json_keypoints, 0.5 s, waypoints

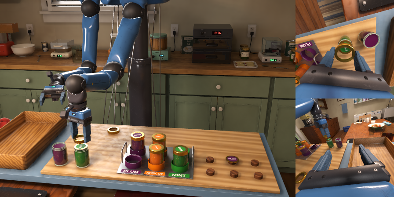R 553 152 183, 55 82 -17, 83 -56 0, 86. L 595 503 143, 1 0 -100, 27 -96 0, 59. Base. Camera 1114 1539 731, -60 -71 -36, -76 65 -2
{"right": {"points": [486.9, 53.5, 203.5, 509.1, 181.2, 183.4, 597.0, 121.9, 183.3]}, "left": {"points": [593.9, 503.4, 262.9, 605.4, 465.2, 143.0, 583.7, 541.5, 142.8]}, "base": [0.0, 0.0, 0.000]}

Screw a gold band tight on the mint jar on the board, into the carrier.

{"right": {"points": [486.9, 53.8, 203.5, 509.1, 181.5, 183.4, 597.0, 122.2, 183.3]}, "left": {"points": [597.2, 503.3, 258.0, 607.7, 469.7, 138.1, 588.0, 536.8, 137.9]}, "base": [-0.1, 0.1, 0.000]}
